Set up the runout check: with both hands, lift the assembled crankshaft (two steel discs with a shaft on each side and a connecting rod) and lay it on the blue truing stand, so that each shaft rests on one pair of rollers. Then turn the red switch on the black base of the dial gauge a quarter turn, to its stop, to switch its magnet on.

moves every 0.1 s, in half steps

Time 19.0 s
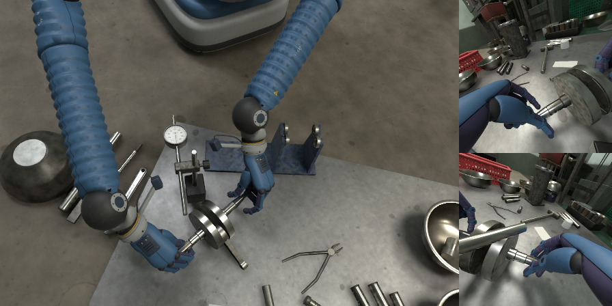C561 R485706298534591524558500418002t515537645i523560643m506548643r490549638e418612411 L521706327470592474434500575025t516488644i515431642m506465580r491468571e576605457

Lt499500500i500505500
Li500505500
Li500505500
Rt506524495m499492496 Li500505500
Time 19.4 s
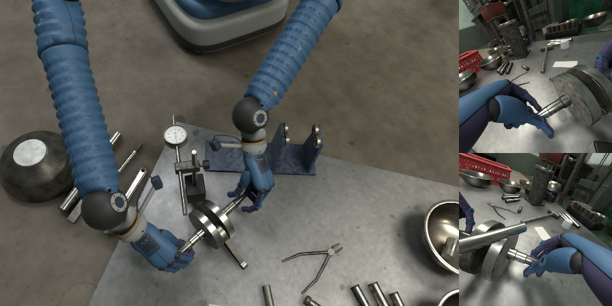C561 R485706298534591524558500418002t515537645i523560643m506548643r490549638e418612411 L521706327470592474434500575023t516489644i515437642m506465580r491468571e576605457

Lt499500500i499505500
Li499505500
Li500506500
Lt499500500i500506500
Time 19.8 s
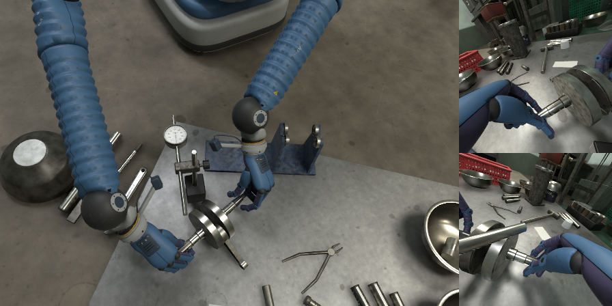C561 R485706298534591524558500418001t516537645i524560643m505547642r490549638e418612411 L521706327470592474434500575021t516490644i515443643m506465580r491468571e576605457

Li500506500
Li500506499
Li500507499
Lt499500500i500506500
